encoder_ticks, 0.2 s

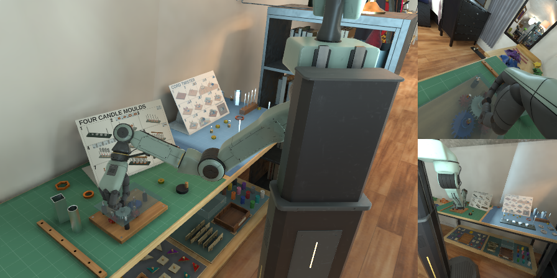R joints -78 40 72 38 -105 -69, 82 620 67, -1 -5 -100, -94 34 -1, 4, tips 23 38 128, 24 70 130, 8 54 76, -13 51 67. Torso joints 631. Base. Camera -801 357 821, 88 -5 -47, -4 -100 3
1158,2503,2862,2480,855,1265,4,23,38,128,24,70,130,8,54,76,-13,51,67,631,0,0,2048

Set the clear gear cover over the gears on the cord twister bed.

1157,2501,2855,2478,862,1260,0,24,48,123,26,61,126,8,53,77,-13,51,68,631,0,0,2048
